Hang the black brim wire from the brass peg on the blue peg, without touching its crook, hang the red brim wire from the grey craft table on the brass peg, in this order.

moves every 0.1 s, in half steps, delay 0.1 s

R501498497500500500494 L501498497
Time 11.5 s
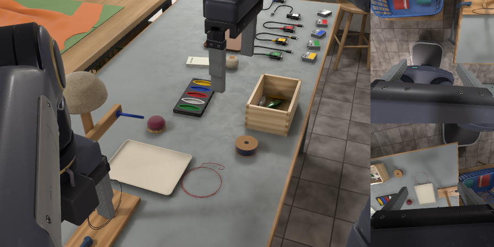C537 R516583388500600500453500412110e567541330 L465597316500600500547500588110e484543240

R495510493497506503500
R485528489491514510483
R477548483485524516500
R469562480478530521489
R464566477474532523500
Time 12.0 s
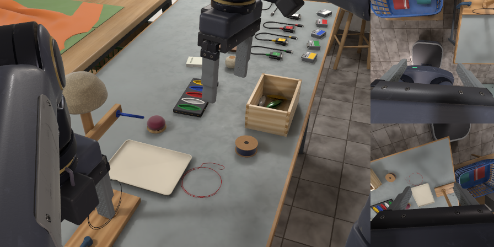C537 R512591386491599492443488419086e567541330 L465597316500600500547500588110e484543241

R461572476470536522488
R461572476469536520500
R461568476467536521491
R461564476465538520500
R461558476463540516491
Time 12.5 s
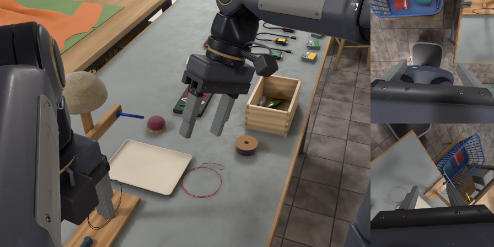C537 R501611380465589471426455450061e566542334 L465597316500600500547500588110e484543241

R459552477463546514500
R460544479463548514494
R461534481461550515500
R462526484460552513495
R463520486462552512500
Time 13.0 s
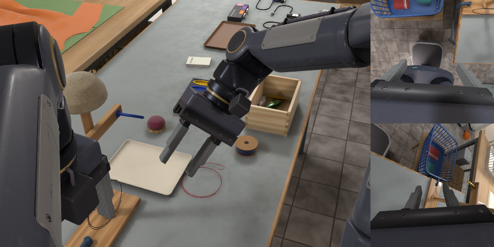C537 R490623375439570463423436506041e566544340 L465597316500600500547500588110e484543240

R465514486462552512496
R468508489464552513500
R469502492467550515500
R471496492467550515500
R471492492467548515496
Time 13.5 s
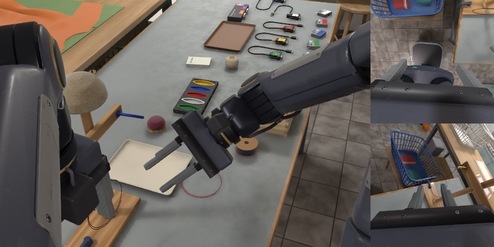C537 R480627373416549478448440561037e566544341 L465597316500600500547500588110e484543240

R474492493470546516500
R474492495473544519500
R477490496474544521500
R479488495474542521495
R479490495474540523500
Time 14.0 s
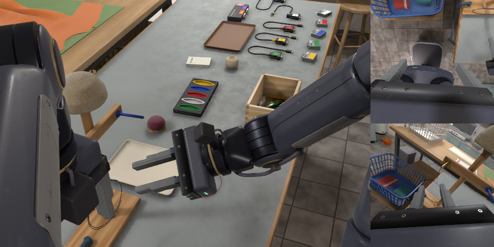C537 R473625372405532505490457590028e566544339 L465597316500600500547500588110e484543241

R480490497477538524500
R482492498478534521500
R487492499482528520500
R491494499487522516500e494518541
R495496498492516512500
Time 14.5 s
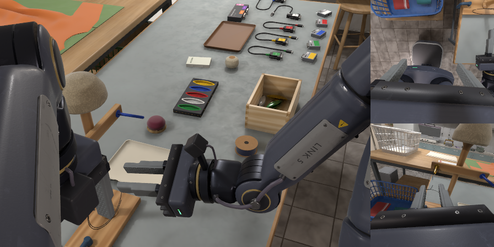C537 R468623371405518527523476594028e564546346 L465597316500600500547500588110e484543241

R499498498496510506500
R499498498
hold
hold
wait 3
R502496495
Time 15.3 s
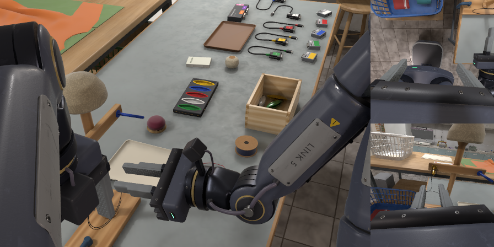C537 R467623371407514534531481593028e564548351 L465597316500600500547500588110e484543240

hold
hold
hold
R481508505498500501500
R460518513
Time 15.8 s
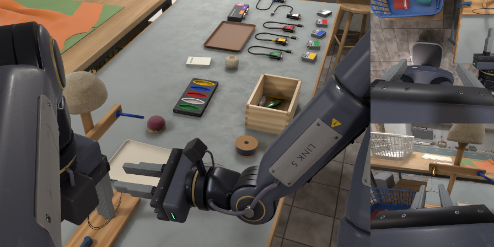C537 R467623371407514534531481593028e564548351 L465597316500600500547500588110e484543240

R454520515496500501500
R460512513
R465506509
R471502507
R484500504
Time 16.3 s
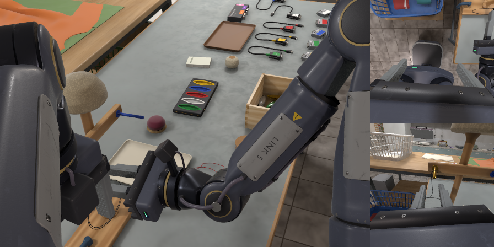C537 R456627375407514534532484593028e557556364 L465597316500600500547500588110e484543240

hold
hold
R501498497500500500472
hold
hold
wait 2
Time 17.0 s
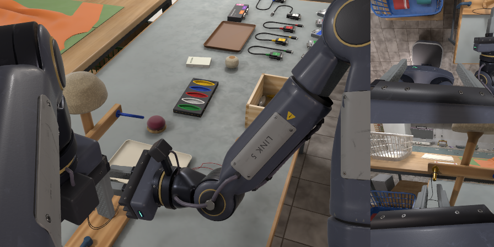C537 R454627376407514534531484593020e556557366 L465597316500600500547500588110e484543240

hold
hold
hold
R507492495
R512486493
R525488486
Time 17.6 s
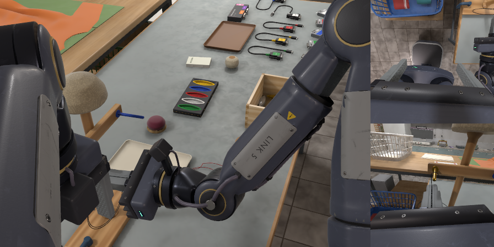C537 R455627376407514534532484593000e556556365 L465597316500600500547500588110e484543240

R538494481
R549494482
R557494487
R558494512
R552496542
